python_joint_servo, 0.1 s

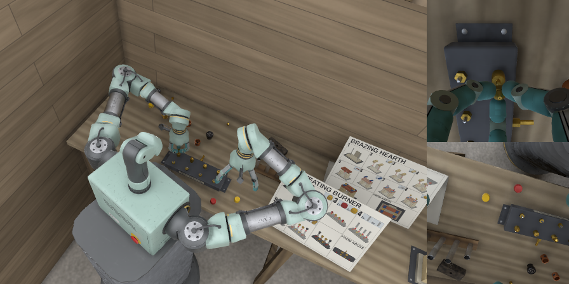R joints 103 41 -69 128 -114 135 133, 343 -171 1159, 0 0 -100, 0 100 0, 142, tips 0 -82 147, 71 41 147, -71 41 147. L joints 93 41 -105 127 -124 93 103, 388 166 937, 0 0 -100, 71 70 0, 8, tips 0 14 146, 9 -5 146, -10 -6 146. Torso joints 404. Base. Camera -267 -413 2232, 50 31 -81, 63 -77 10
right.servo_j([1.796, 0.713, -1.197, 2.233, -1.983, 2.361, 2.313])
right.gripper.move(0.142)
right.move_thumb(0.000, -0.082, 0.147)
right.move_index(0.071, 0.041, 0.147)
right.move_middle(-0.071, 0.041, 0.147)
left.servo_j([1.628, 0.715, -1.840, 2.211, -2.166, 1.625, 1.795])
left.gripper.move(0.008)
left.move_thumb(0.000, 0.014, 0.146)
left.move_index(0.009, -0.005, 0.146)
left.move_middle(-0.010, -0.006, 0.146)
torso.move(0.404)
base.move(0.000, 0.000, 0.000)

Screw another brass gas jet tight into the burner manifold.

left.servo_j([1.624, 0.692, -1.860, 2.217, -2.203, 1.641, 1.822])
left.gripper.move(0.000)
left.move_thumb(0.000, 0.006, 0.143)
left.move_index(-0.001, 0.000, 0.140)
left.move_middle(-0.001, -0.001, 0.141)
